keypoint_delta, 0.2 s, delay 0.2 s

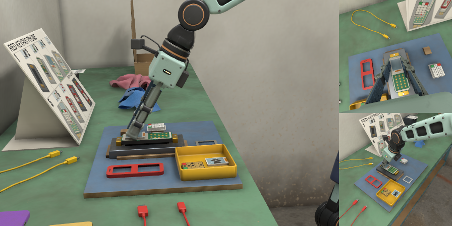R -91 301 984, -50 86 1, -4 -4 100, 35. Camera 375, -1 27 96, 100 4 0

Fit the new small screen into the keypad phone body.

R495500503507502504508506484
